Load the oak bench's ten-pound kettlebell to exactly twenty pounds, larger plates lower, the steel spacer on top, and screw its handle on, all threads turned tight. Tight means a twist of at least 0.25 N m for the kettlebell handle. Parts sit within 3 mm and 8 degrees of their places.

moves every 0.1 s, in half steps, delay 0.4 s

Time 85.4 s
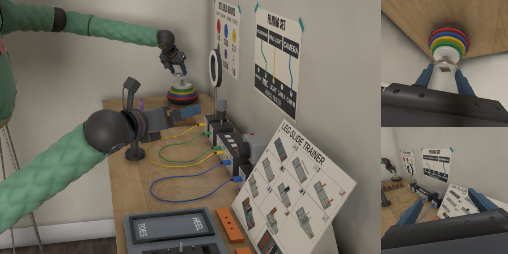C520 R492592535565507576574469440110e349657491 L489648852525582551410501544053e348577830

L502508499
hold
hold
hold
hold
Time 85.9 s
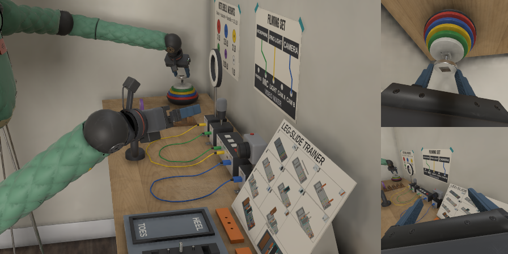C520 R492592535565507576574468440110e348657491 L492653861520582554406501534053e355580828

L498500496
L498502496500498500500
L499504498
L499506498
L499508498
L500508496
L500508496
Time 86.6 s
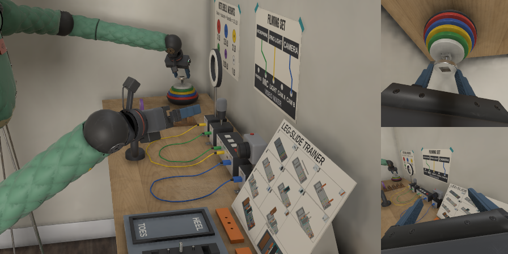C520 R492592535565507576574469440110e348657491 L492654860520582554406501534053e355581827

L498508496
L498506496
L498506496
L498508496
L499508498
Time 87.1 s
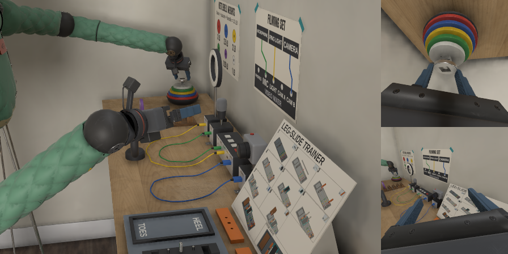C520 R492592535565507576574469440110e348657491 L493656861520582554406501533053e356582827

L499508498
L498508496
L498508496
L498508496
L498506496
